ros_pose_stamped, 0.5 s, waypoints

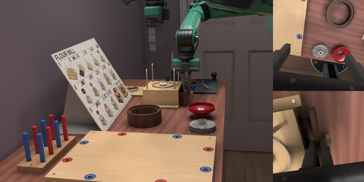R 475 -63 867, 0 0 -100, -100 1 0, 9. L 530 279 1098, 0 0 -100, 0 -100 0, 110. Base. Camera 317 1379 1253, 24 -93 -26, -97 -24 -6
right_pose: {position: {x: 0.4751, y: -0.0628, z: 0.8668}, orientation: {x: -0.705, y: 0.709, z: -0.001, w: 0.002}}
right_gripper: {position: 0.0093}
left_pose: {position: {x: 0.5295, y: 0.2794, z: 1.0983}, orientation: {x: 1.000, y: 0.000, z: -0.001, w: 0.001}}
left_gripper: {position: 0.1100}
base: {forward: 0.0000, left: 0.0000, turn_left: 0.000}

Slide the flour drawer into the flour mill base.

right_pose: {position: {x: 0.4754, y: -0.0626, z: 0.8682}, orientation: {x: -0.705, y: 0.709, z: -0.001, w: 0.001}}
right_gripper: {position: 0.0243}
left_pose: {position: {x: 0.5296, y: 0.2795, z: 1.0982}, orientation: {x: 1.000, y: 0.000, z: -0.002, w: 0.001}}
base: {forward: 0.0001, left: 0.0000, turn_left: 0.000}
